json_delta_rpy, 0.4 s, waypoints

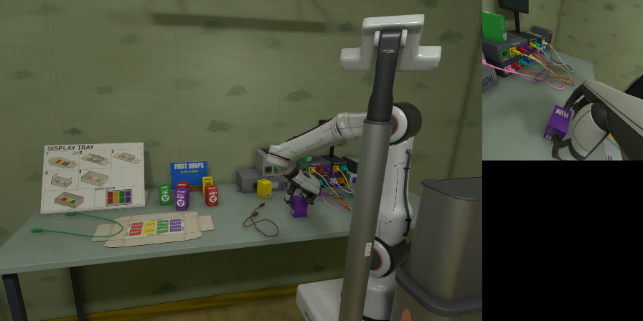R 505 41 882, 32 -2 -95, -4 -100 1, 38, tips 20 26 170, 21 107 166, 9 64 89, -14 61 79, -31 60 73. Base. Camera -557 544 1391, 94 -21 -27, -22 -98 1

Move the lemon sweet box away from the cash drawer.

{"arm": {"position": {"x": 0.1, "y": 0.1, "z": 38.2}, "grip": 0.29, "thumb": {"thumb_x": 1.1, "thumb_y": -0.9, "thumb_z": -1.2}, "index": {"index_x": 0.3, "index_y": 1.6, "index_z": 3.9}, "middle": {"middle_x": 0.0, "middle_y": -2.4, "middle_z": 14.0}, "ring": {"ring_x": 0.1, "ring_y": -4.3, "ring_z": 8.0}, "little": {"little_x": 0.7, "little_y": -3.6, "little_z": 9.8}}, "base": {"forward": 0.0, "left": -0.1, "turn_left": 0.0}}
